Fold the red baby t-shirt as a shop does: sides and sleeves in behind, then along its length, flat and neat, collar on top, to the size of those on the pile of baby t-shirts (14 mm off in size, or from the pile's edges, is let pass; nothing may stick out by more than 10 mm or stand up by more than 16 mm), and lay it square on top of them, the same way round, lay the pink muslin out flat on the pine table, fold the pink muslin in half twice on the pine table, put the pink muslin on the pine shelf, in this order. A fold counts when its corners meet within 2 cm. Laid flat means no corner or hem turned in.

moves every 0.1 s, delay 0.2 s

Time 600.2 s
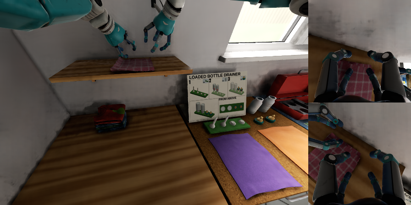C537 R499515386457579544590543510060t500466624i539500624m500539624r461500624e574481313 L466522390529567568515426566053t500533624i533500623m500467623r467500624e446486281 E489537

Rt500528486
Rt500514491m500494500r506500500
Rt500502498i497500499m500499500r503500499
Rt500498501i495500493m500488492r506500493
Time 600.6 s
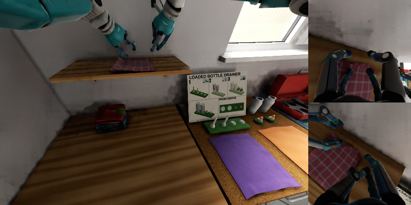C537 R499515386457579544590543510000t500519614i523500631m500525632r476500631e574481313 L466522390529567568515426566053t500533624i533500623m500467623r467500624e446486281 E489537

Rt500492505i491500480m500490478r506500480
Rt500485508i498500467m500492465r501500466
Rt500485508i503500469m500498465r495500470
Ri507500483
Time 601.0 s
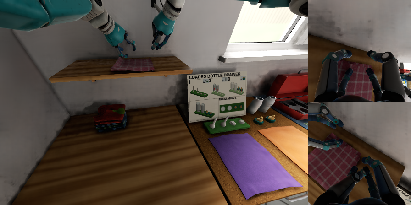C537 R499515386457579544590543510000t500518615i514500623m500520626r486500623e574481313 L466522390529567568515426566053t500533624i533500623m500467623r467500624e446486281 E489537

Rt500496501i505500494m500501490r495500491
Rt500496501i504500498m500502497
Ri503500497m500502498
R497500500499501500500m500501498
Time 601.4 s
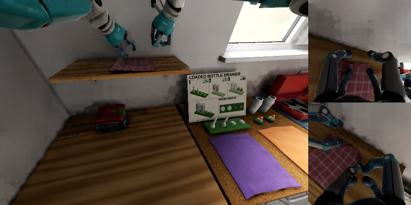C537 R499515386457579544590543510001t500504622i517500594m500518593r482500593e574481313 L466522390529567568515426566053t500533624i533500623m500467623r467500624e446486281 E489537

R492502503498503501500
R486505506497505501500
R482508509497507501500 L500499499
R481511510496508501500 L500500499
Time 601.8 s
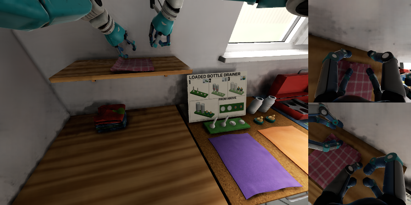C537 R497516387457579544589544507006t500501623i520500591m500519591r481500591e572481313 L466522390529567568515426566053t500533624i533500623m500467623r467500624e446486281 E489537

R482514510496509501500
R484514509497507500500 L500500498
R487515508499504500500 L500500498
R490514506 L501501498
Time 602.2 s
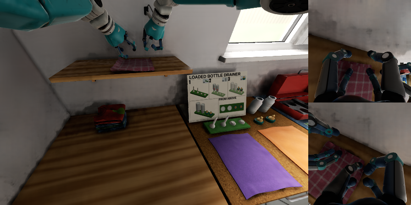C537 R490522391461581543589545495006t500500623i520500591m500519591r481500591e557480312 L466522390529567568515426566053t500533624i533500623m500467623r467500624e446486281 E489537

R494511504 L501501499
R497507501e468490488
Re481493493
hold
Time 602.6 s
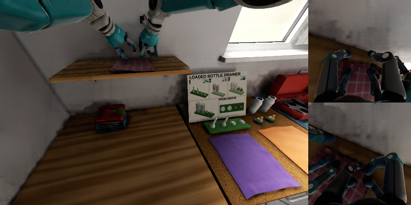C537 R485528394462582543589545491006t500500623i520500591m500519591r481500591e541478308 L466523390529567568515426566053t500533624i533500623m500467623r467500624e446486281 E489537

hold
hold
hold
R500500498e504503501 L500500498
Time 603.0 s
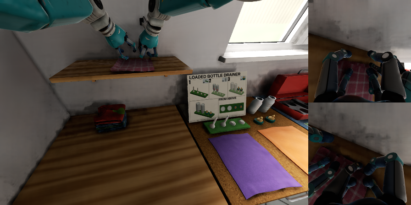C537 R485529394462582544589545491006t500500623i520500591m500519591r481500591e536476306 L466523390529567568515426566053t500533624i533500623m500467623r467500624e446486281 E489537

R501501497e507506503 L500501498
R501503497e508506502 L501502499e496500501
R501502498e505505502 L500502499e496502502
R501502499 L499503498e498503500
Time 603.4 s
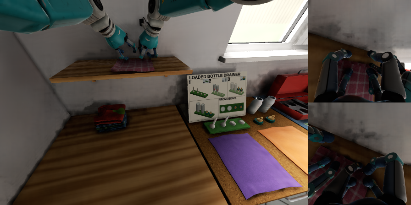C537 R485531394463582543589545491006t500500623i520500591m500519591r481500591e538478306 L466524390529567568515426566053t500533624i533500623m500467623r467500624e446486281 E489537

R500500498 L500499499
hold
hold
R500498499
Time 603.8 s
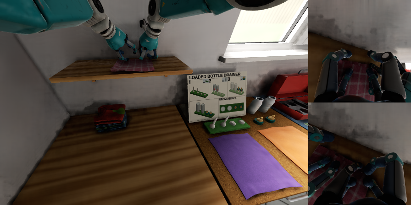C537 R485531394463582544589545491006t500500623i520500591m500519591r481500591e540479307 L466525390529567568515426566053t500533624i533500623m500467623r467500624e445486281 E489537

hold
hold
hold
hold
